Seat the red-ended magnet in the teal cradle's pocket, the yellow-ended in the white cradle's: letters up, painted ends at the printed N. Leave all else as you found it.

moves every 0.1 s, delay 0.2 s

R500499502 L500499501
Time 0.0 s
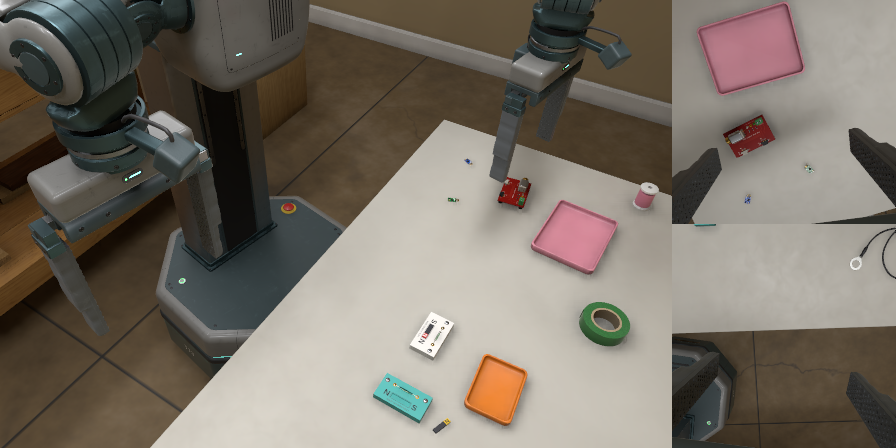C544 R456613348500600500431500428128e382535390 L575634427500600500431500428128e595579509

hold
R499498501
R497497501500501499500
R495496500
R493495500500501498500
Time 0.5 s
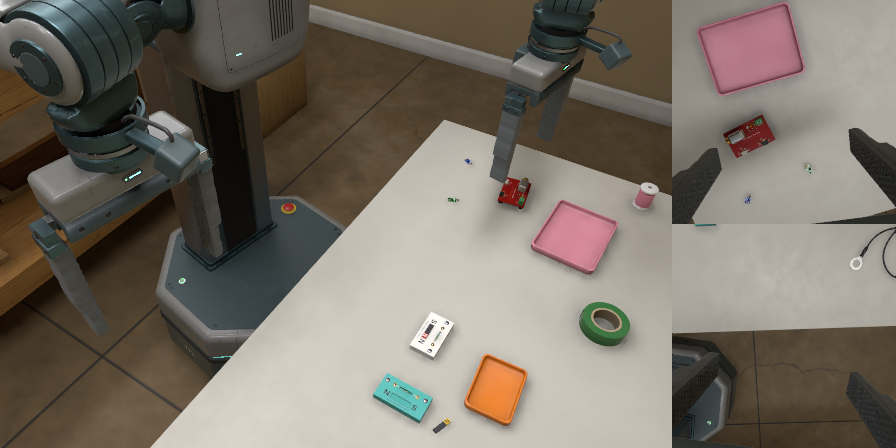C544 R456613348500600500431500428128e382535390 L575634427500600500431500428128e595579509

R491494500500501498500e492502502
R490494500501502497500e490502503
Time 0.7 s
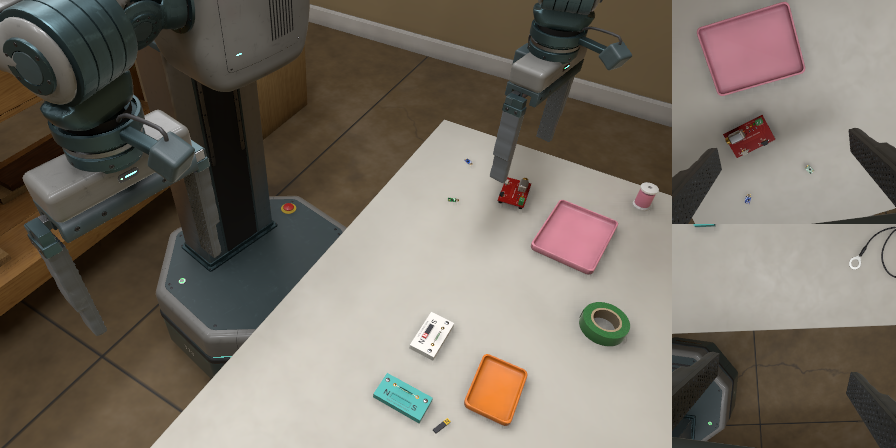C544 R455613347501600500430501429128e380535390 L575634427500600500431500428128e595579509

R488493500501503496500e488502504
R487493500501503496500e485505505
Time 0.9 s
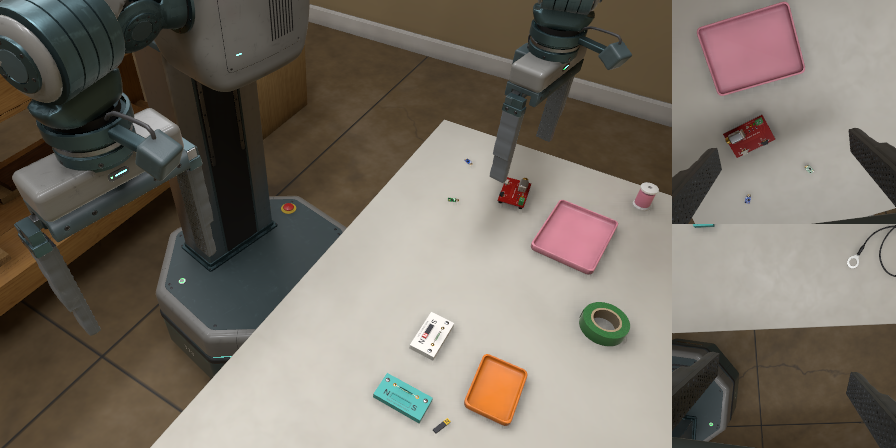C544 R453612347502600501430502429128e378536391 L575634427500600500431500428128e595579509

R485492500501503495500e483506505
R484492501501503495500e481508505
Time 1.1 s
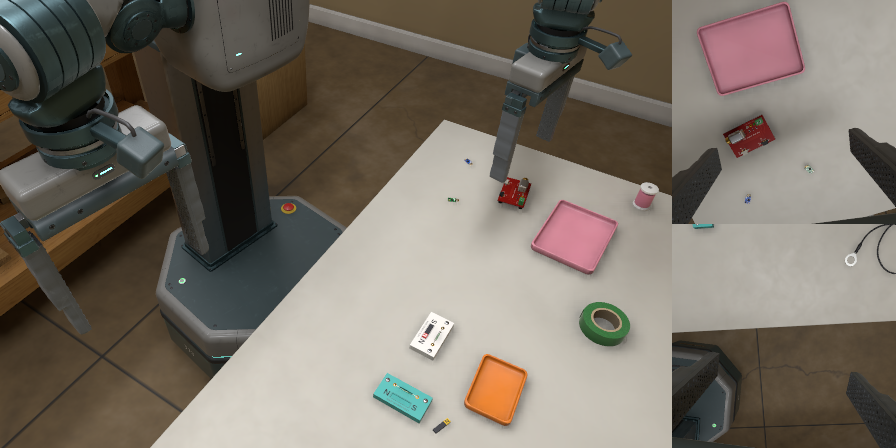C544 R451611347505600501428505430128e375537392 L575634427500600500431500428128e595579509

R483493501502503494500e480509505
R483494502502503494500e479512505
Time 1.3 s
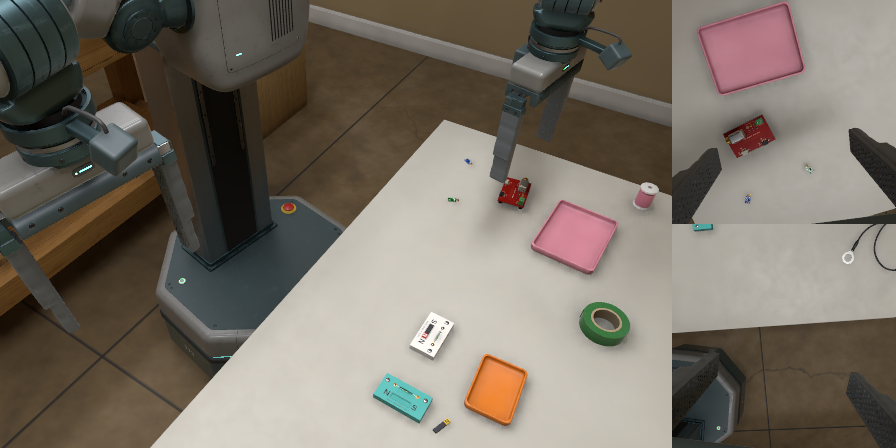C544 R449610347508600502427507432128e371538393 L575634427500600500431500428128e595579509

R483494502502503493500e478514506
R483494503503502492500e477516506
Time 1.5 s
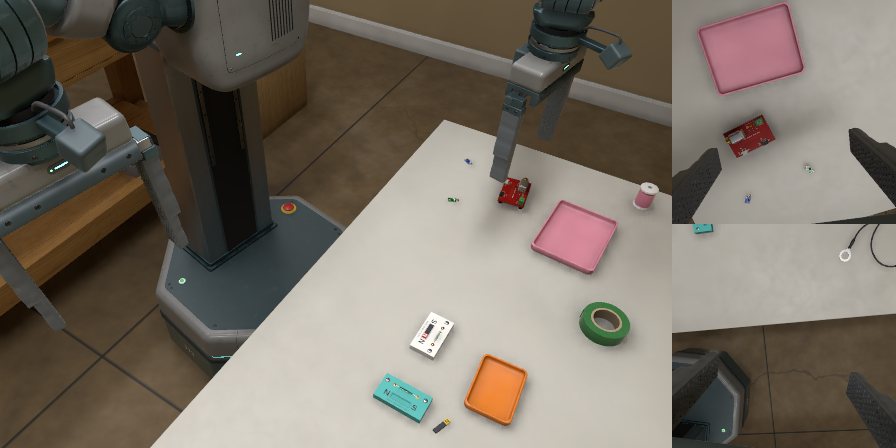C544 R446609347512599503426511433128e367540395 L575634427500600500431500428128e595579509

R484495503503502491500e477518505
R485496504503502491500e477520505
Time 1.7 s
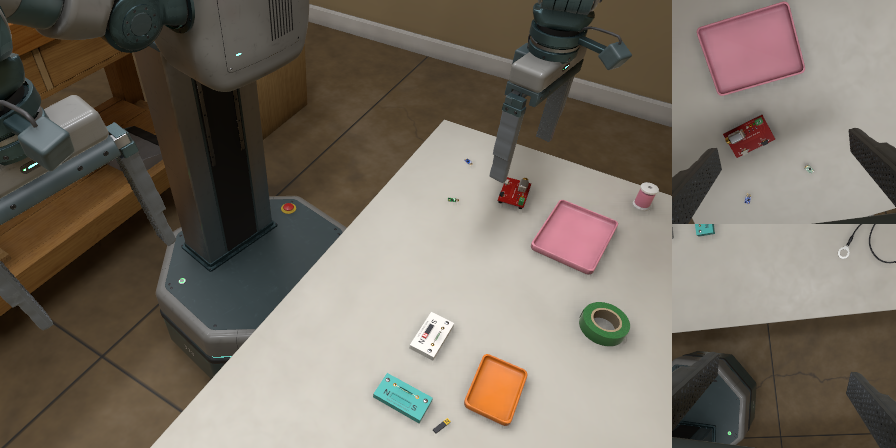C544 R443608347516599504426515435128e362543396 L575634427500600500431500428128e595579509

R487498505504502491500e478522504
R489499506504501490500e479525503
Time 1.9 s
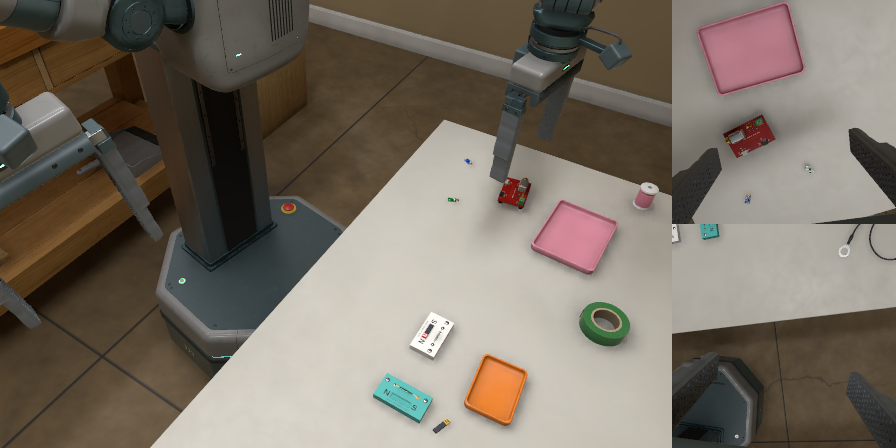C544 R440607347522597506426520436128e357547397 L575634427500600500431500428128e595579509

R492500507504500489500e480526503
R494500508504499489500
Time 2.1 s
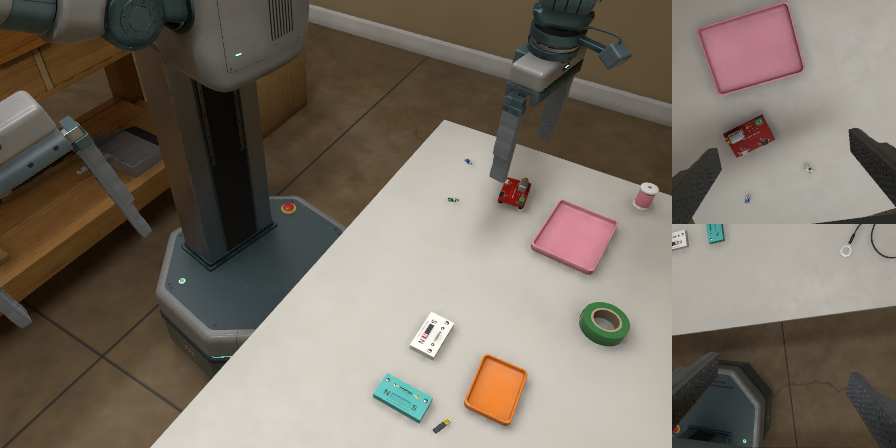C544 R438607348528596507427526437128e353551398 L575634427500600500431500428128e595579509

R497501509505498489500
R501501509505497488500
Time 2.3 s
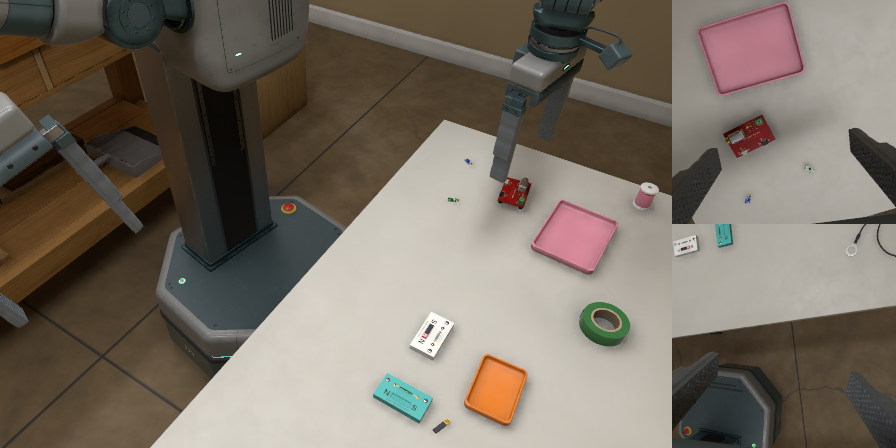C544 R437607349535593510429533438128e349556399 L575634427500600500431500428128e595579509

R504501510505497488500
R507501510504496488500
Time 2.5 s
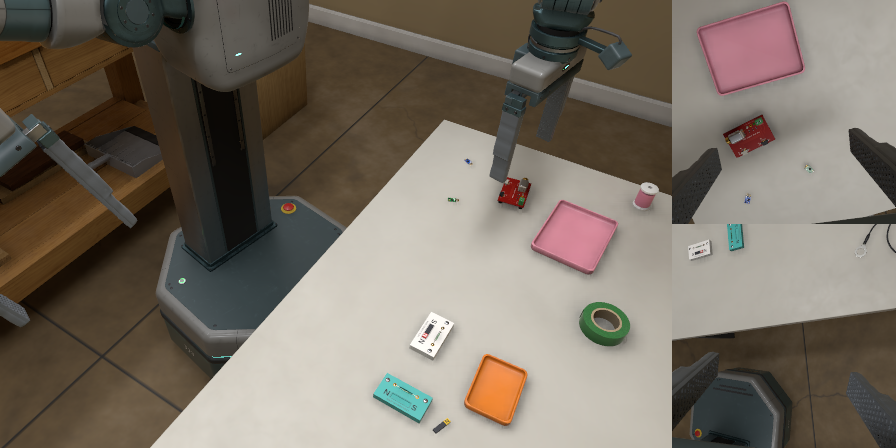C544 R436607350541590513432539438128e347562399 L575634427500600500431500428128e595579509

R511500512504495488500e496535493
R515499513504493487500e499537491
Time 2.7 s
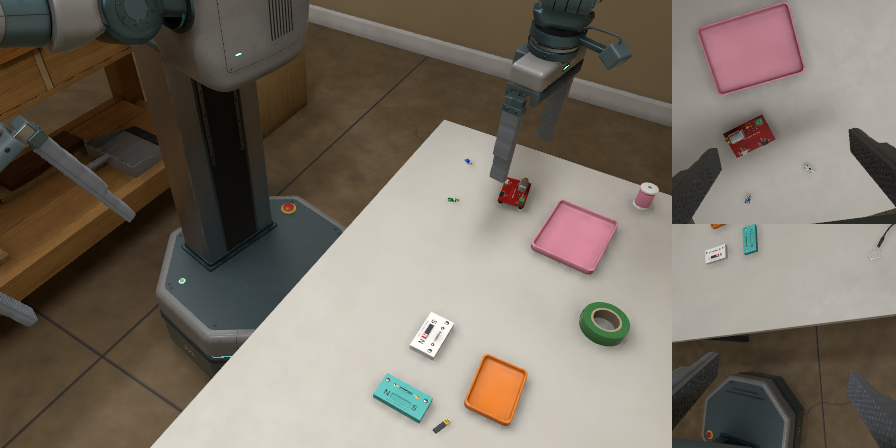C544 R437608351547587516437546438128e345568399 L575634427500600500431500428128e595579509

R518498514504492487500e503536489
R521496514504492488500e507536487
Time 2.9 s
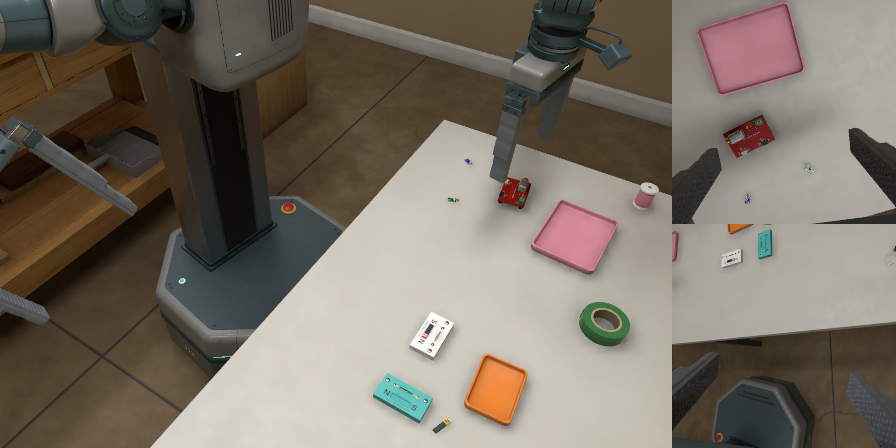C544 R439608353553582519442552437128e344574398 L575634427500600500431500428128e595579509

R524495515503491488500e511536484
R526493515503490488500e515536483
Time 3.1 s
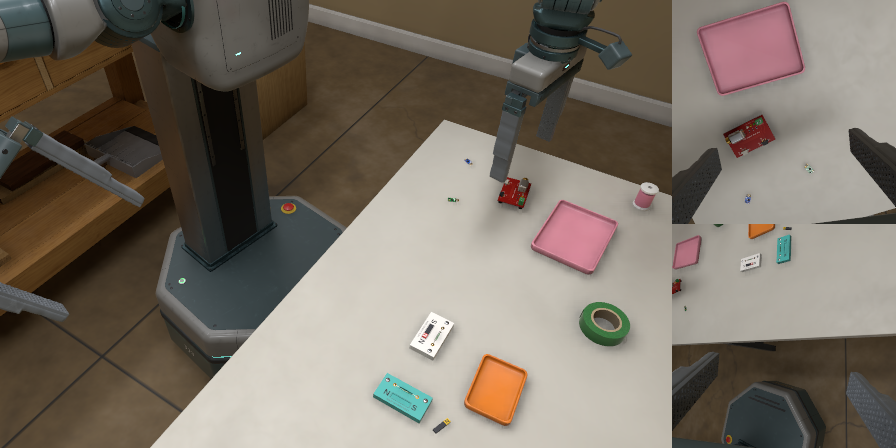C544 R442608355559577524450558436128e344579396 L575634427500600500431500428128e595579509

R528492516502490489500e518534482
R531496514502490491500e523532480 Le498501498
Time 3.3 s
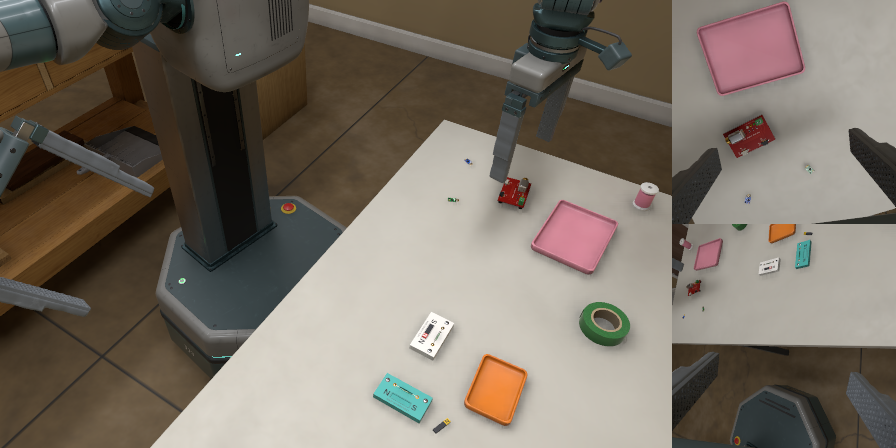C544 R447607357562573529457562434128e346585393 L575634427500600500431500428128e595579509

R535505512502492495500e528531476
R542518508502494499500e537532473
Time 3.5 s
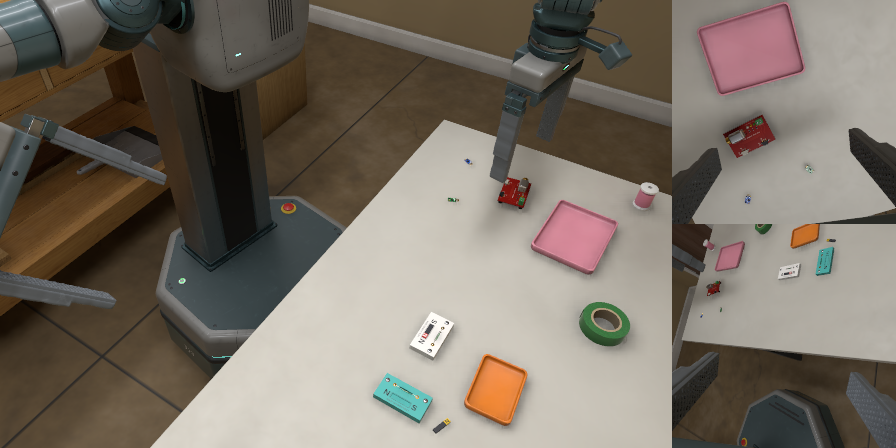C544 R451606359565568533466566433128e349590390 L575634427500600500431500428128e595579509

R550532505502496505500e545529470
R554542502500498510500e551525470
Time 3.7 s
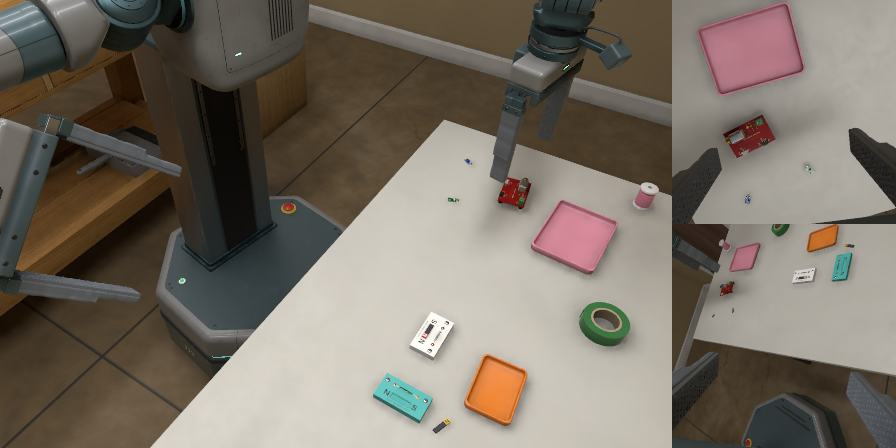C544 R457607361565566537470567432128e355595386 L575634427500600500431500428128e595579509

R556545502498500513500e555520471
R556543504496500514500e558516473
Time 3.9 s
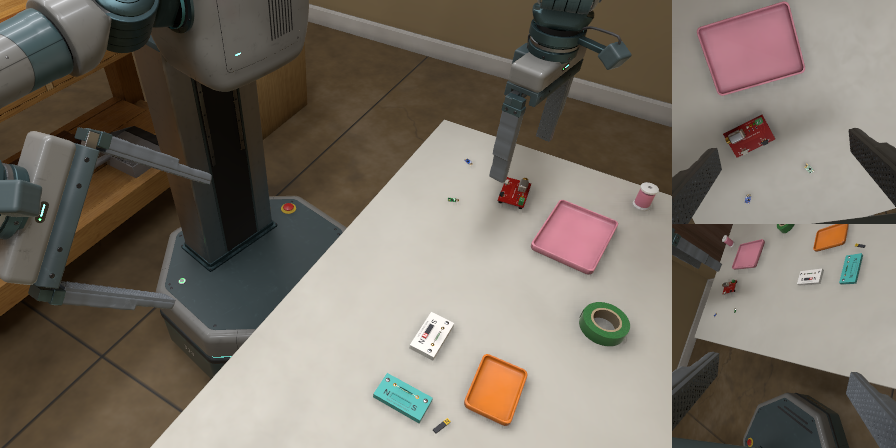C544 R466613361562568540470567433128e363600381 L575634427500600500431500428128e595579509

R556539505494500514500e561510475
R554533506492501514500e560503478
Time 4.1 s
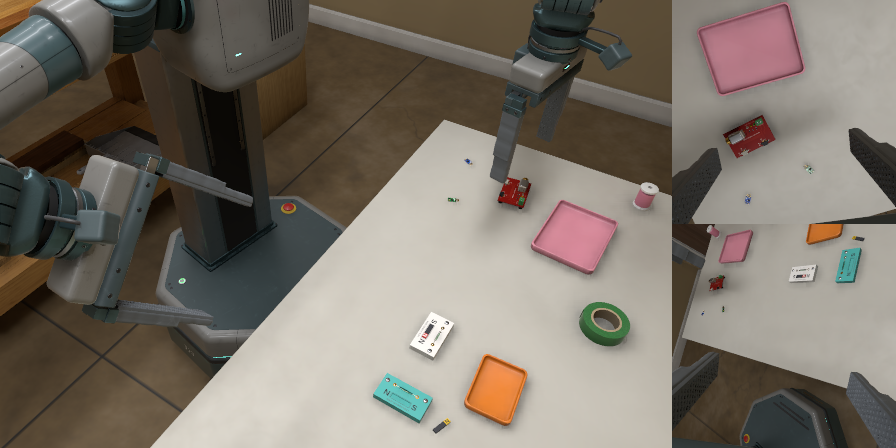C544 R476622361556573539465564432128e373603376 L575634427500600500431500428128e595579509

R553527506490501513500e560498481
R550521506488501512500e558494484
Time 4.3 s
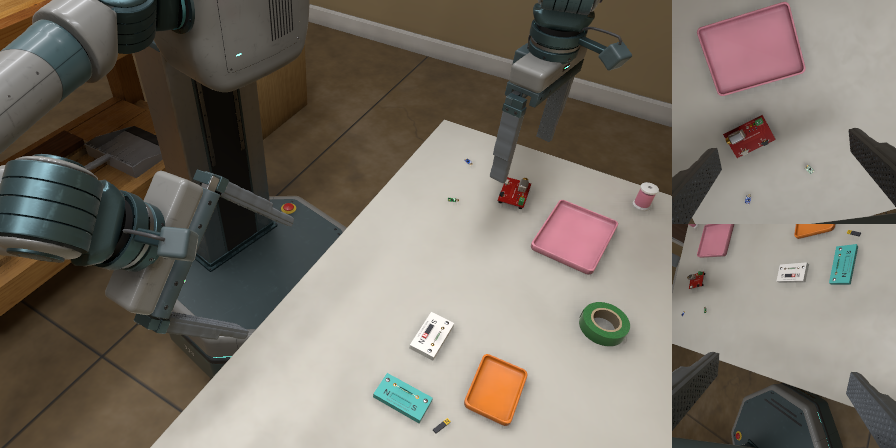C544 R486629362549579537460559430128e383604372 L575634427500600500431500428128e595579509

R548516505487501511500e557491487
R544512504486501510500e554488490
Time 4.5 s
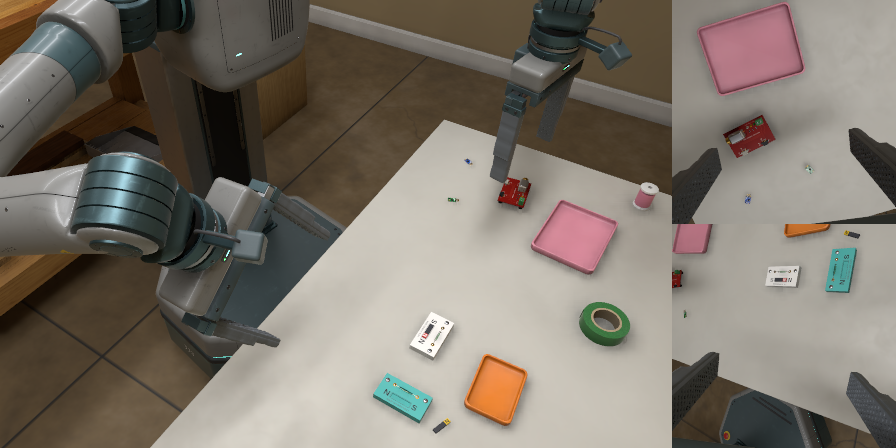C544 R495633363543584532455551427128e393603369 L575634427500600500431500428128e595579509

R541508504486501509500e549486493
R538505503485501507500e547484495
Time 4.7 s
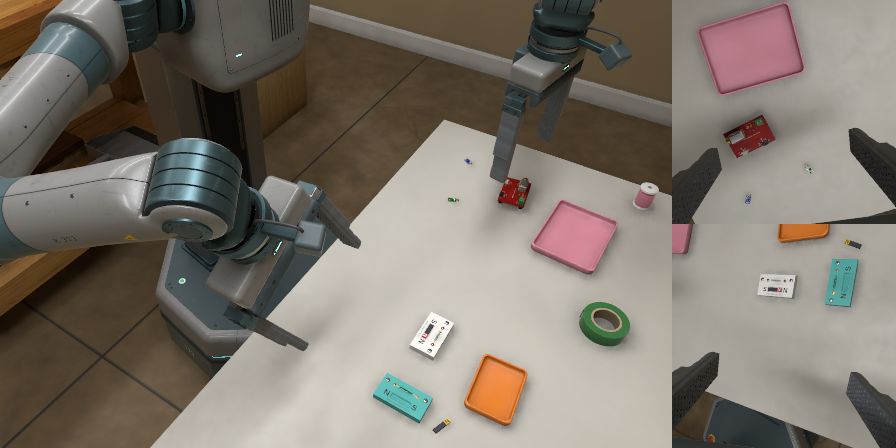C544 R503636363537589526451542424128e402601367 L575634427500600500431500428128e595579509

R535502502485501506500e542483497
R532499501486501505500e540481498
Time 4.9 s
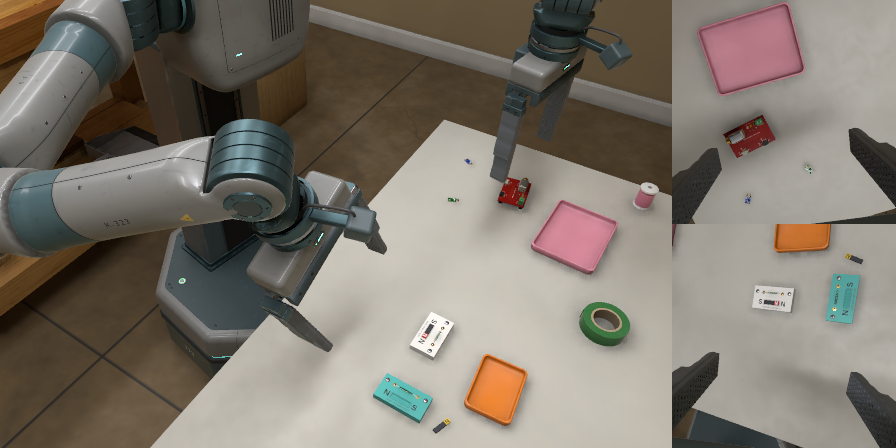C544 R510638363532593518449533421128e410598366 L575634427500600500431500428128e595579509

R528496501487501505500e537483500
R525495501487501504500e532485501
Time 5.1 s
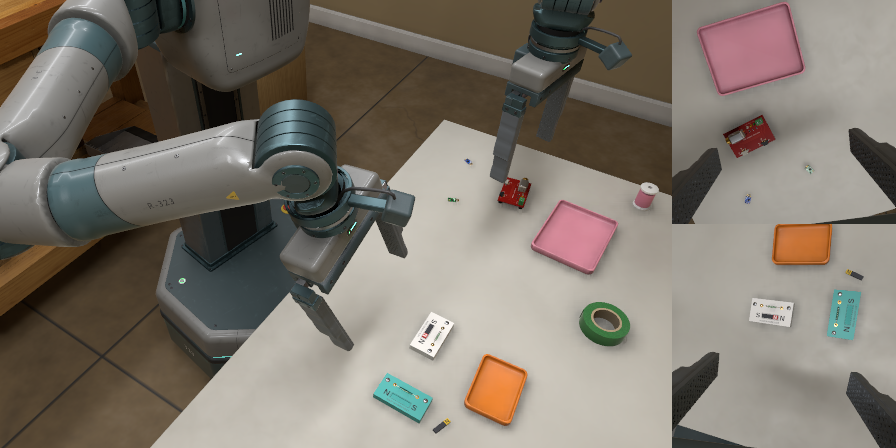C544 R516639364528595510447524418128e417595365 L575634427500600500431500428128e595579509

R522494501488501503500e529485502
R518495501489501502500e524487502
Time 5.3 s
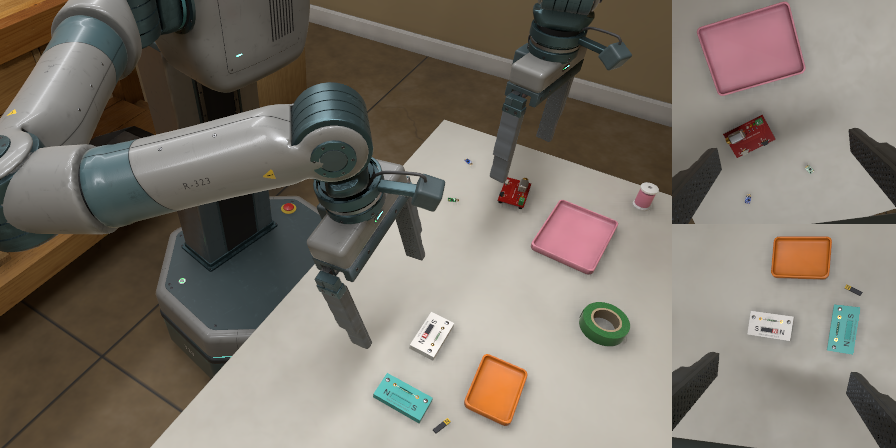C544 R521638363525597502446516417128e423592366 L575634427500600500431500428128e595579509

R515495500491500502500e521489503
R512495500493500501500e517491502
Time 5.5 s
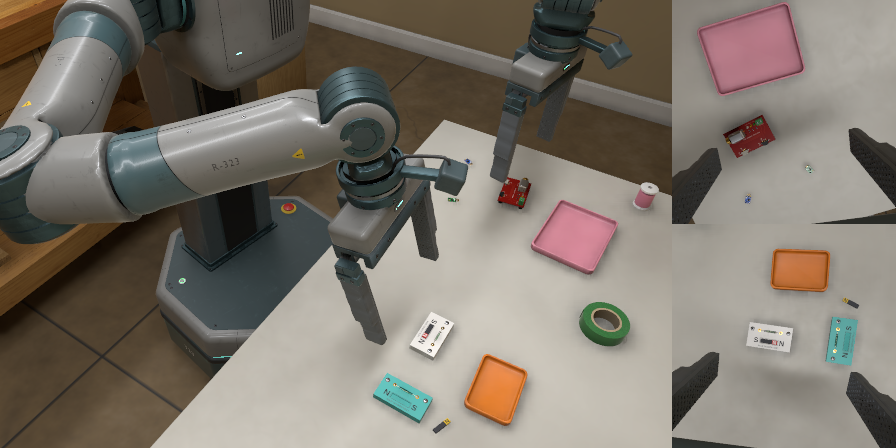C544 R525638363523597495445509417128e427589366 L575634427500600500431500428128e595579509

R509495500495500501500e513493502
R506495501496501500500
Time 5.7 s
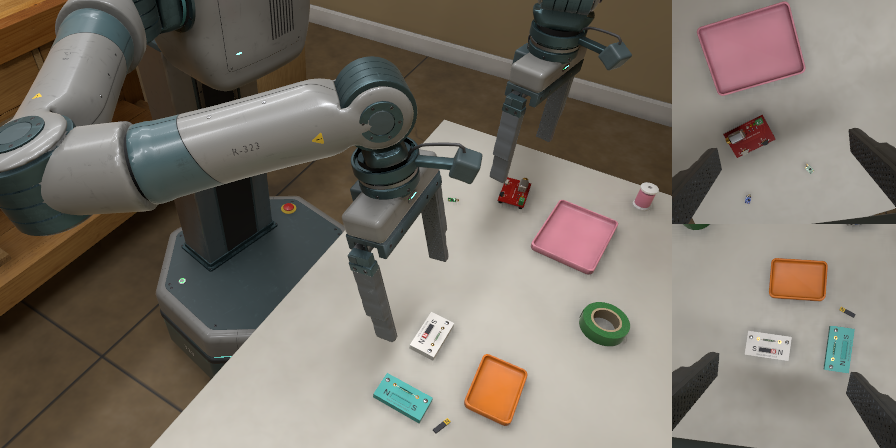C544 R527637363522597490445504416128e430588366 L575634427500600500431500428128e595579509

R503498501 L499500502
R502498501499500500500
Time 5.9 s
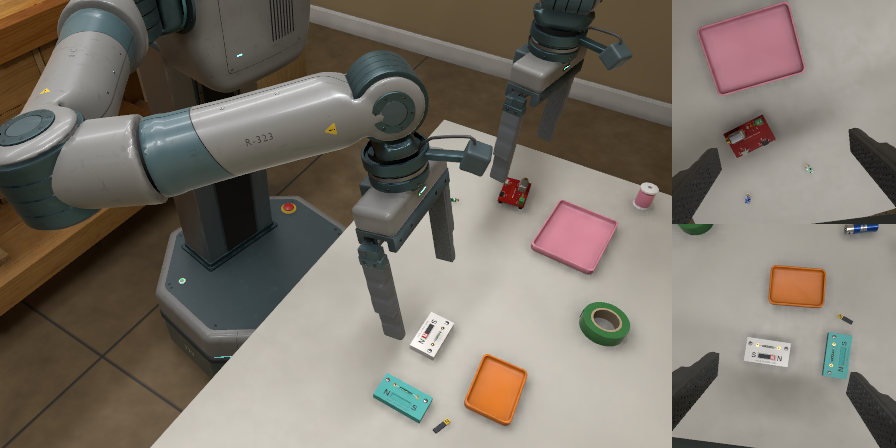C544 R529636363522597487445501416128e431586366 L575633427500600500431500428128e595579509

hold
hold
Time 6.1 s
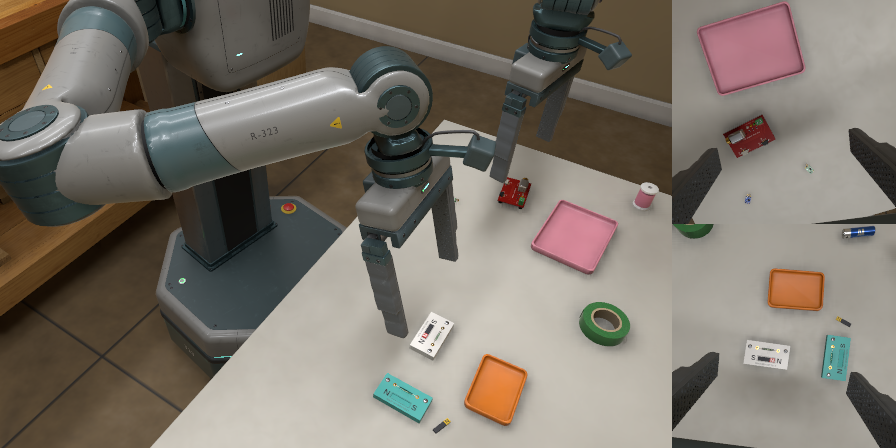C544 R530636363522597486444500417128e432586366 L575634427500600500431500428128e595579509

hold
hold
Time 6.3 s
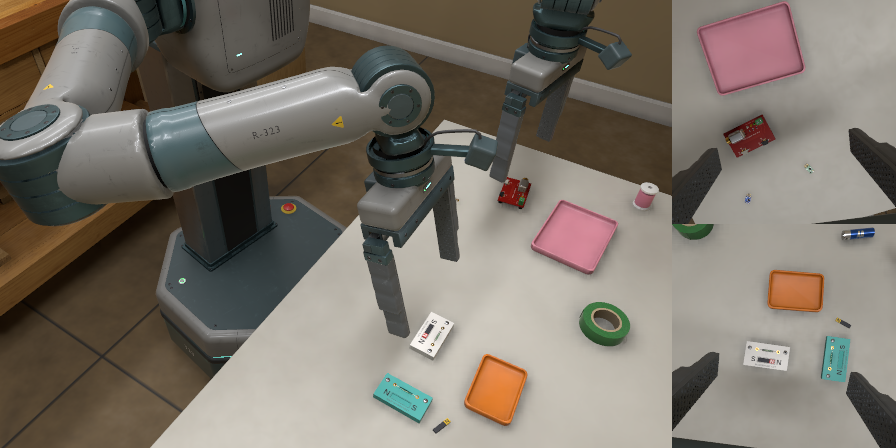C544 R530636363522597486445500417128e432586367 L575634427500600500431500428128e595579509

R499499502
R499498503
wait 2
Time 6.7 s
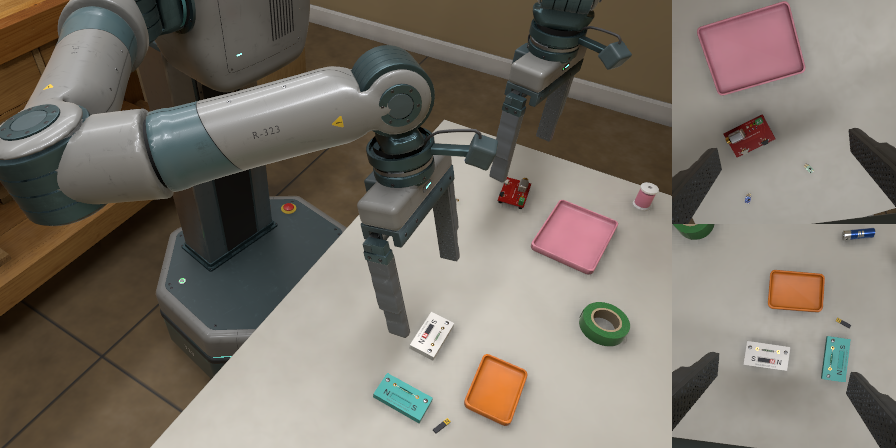C544 R530636363522597486445500417128e432586366 L575634427500600500431500428128e595579509

hold
R503509503500500500460
R507521504500500500460
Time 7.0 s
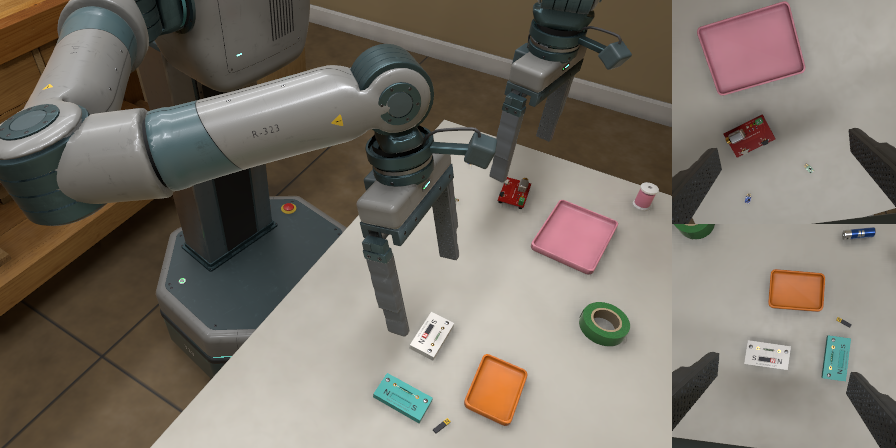C544 R530636363522597486445500417128e431586367 L575634427500600500431500428128e595579509

R512538507500500500460
R515546508499500500467
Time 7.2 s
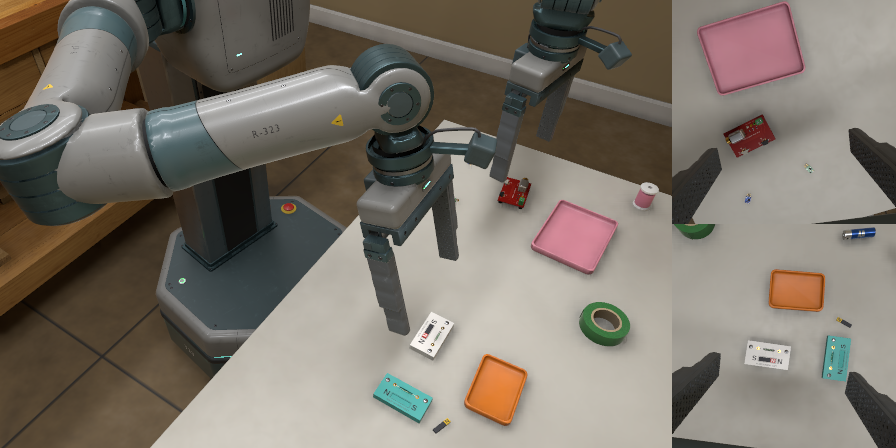C544 R530637363522597486445500417095e432587367 L575634427500600500431500428128e595579509

R514542507
R510530506
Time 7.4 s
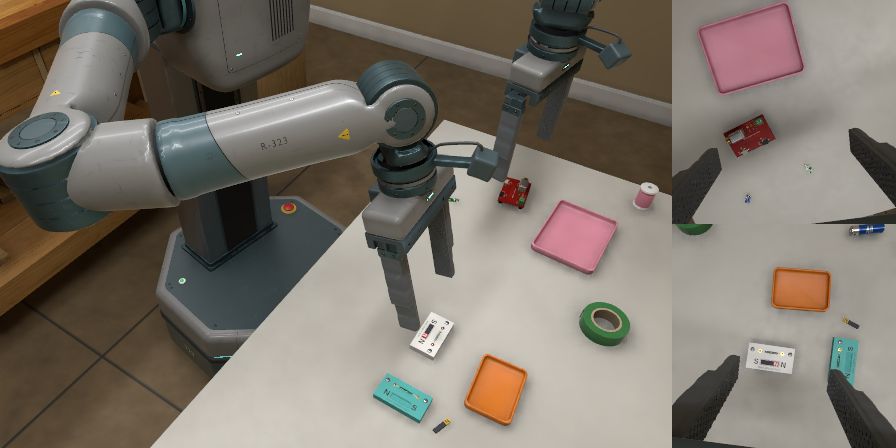C544 R532644364521597486445500417064e435591367 L575634427500600500431500428128e595579509

R505516504
hold
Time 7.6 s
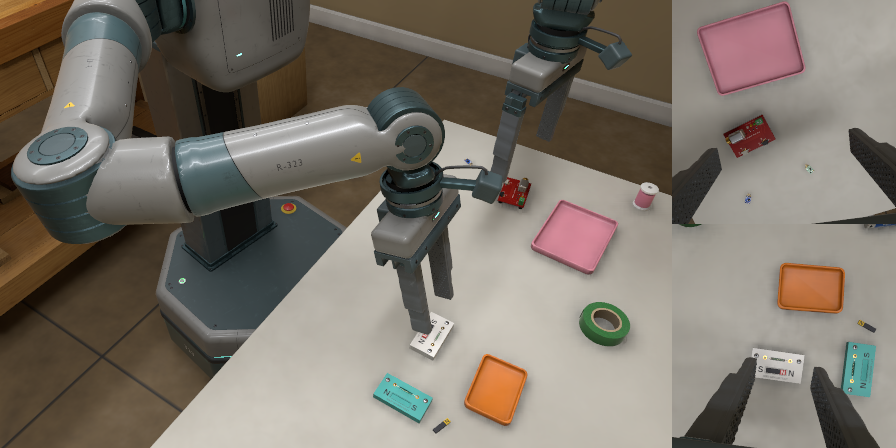C544 R535652365521597486445500417055e437595367 L575634427500600500431500428128e595579509

hold
R500499501
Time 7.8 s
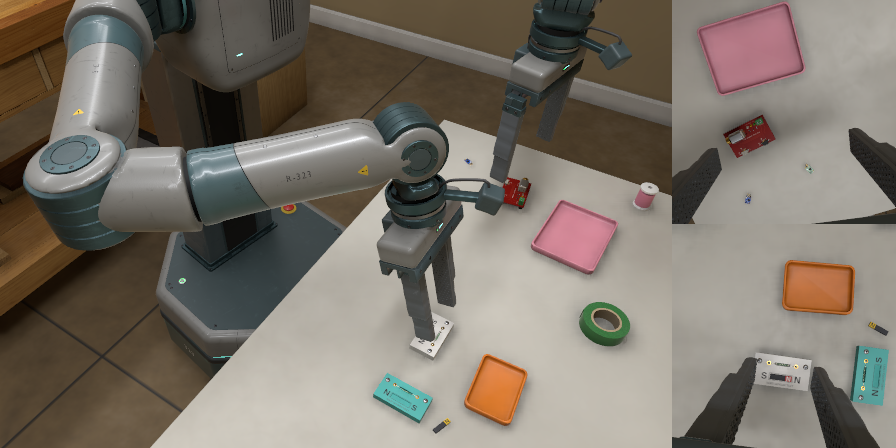C544 R536655366521597485445499417055e437596367 L575634427500600500431500428128e595579509

hold
hold
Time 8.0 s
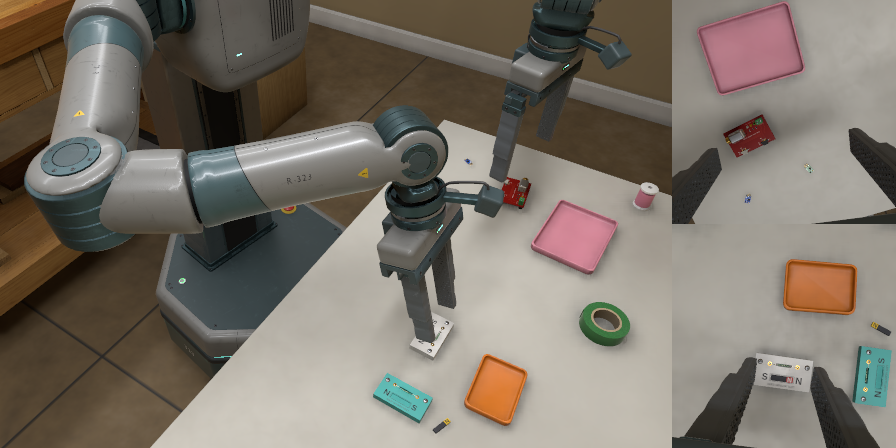C544 R536655366521597485445500417055e437596367 L575634427500600500431500428128e595579509

R499503501500500500495
R499508501e500501500
R499512501501500500495e499504500
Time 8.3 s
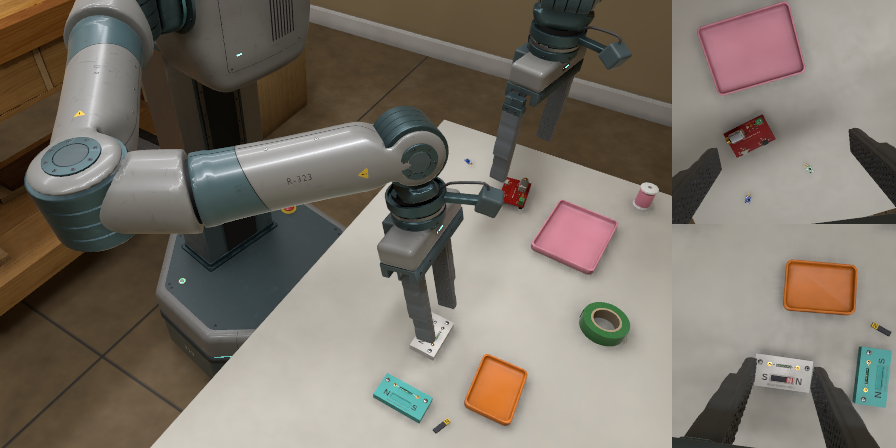C544 R536655366521597485445500417050e437596367 L575634427500600500431500428128e595579509

R499513501
R500512501500500500495
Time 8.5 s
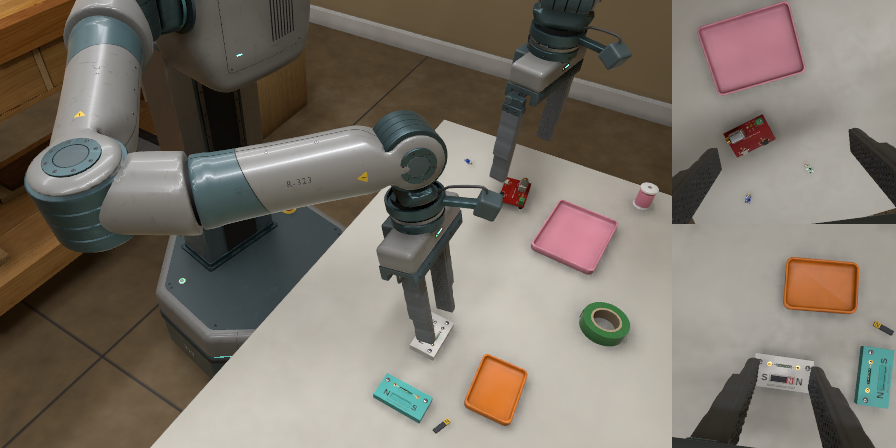C544 R536657366521597486445500417045e437596367 L575634427500600500431500428128e595579509

R500510501
R500507501500500500495
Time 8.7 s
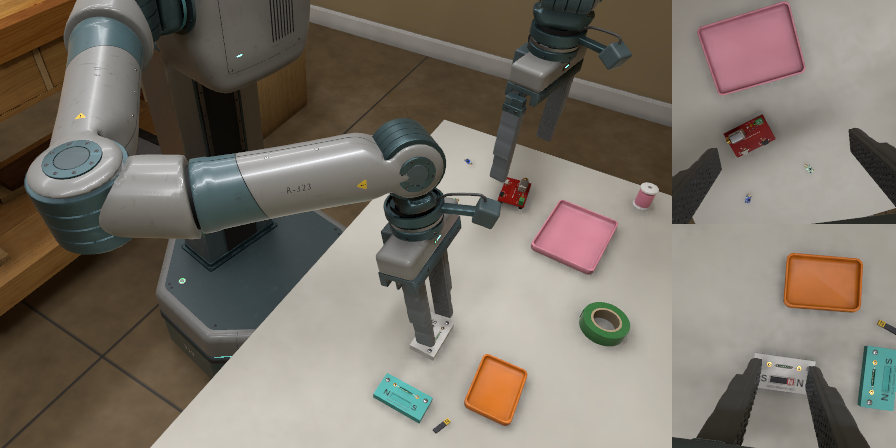C544 R536660366521597486445500417040e436597367 L575634427500600500431500428128e595579509

R499504501
R499501501500500499497
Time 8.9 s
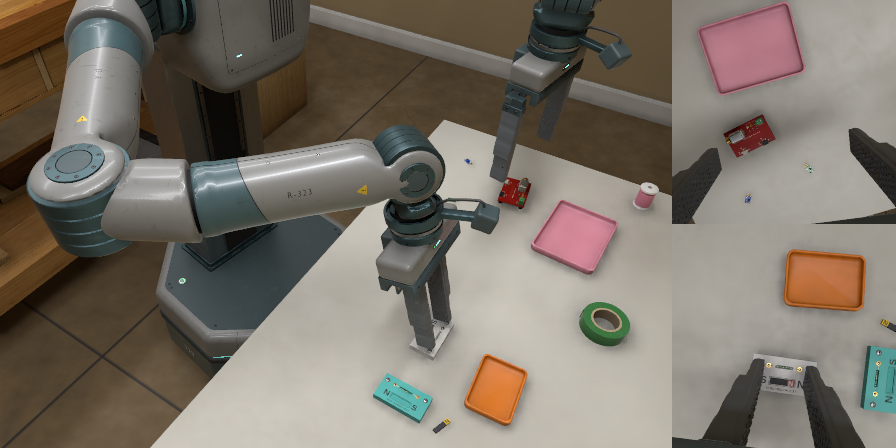C544 R536661366521597486445500417035e437598367 L575634427500600500431500428128e595579509

hold
R500500501
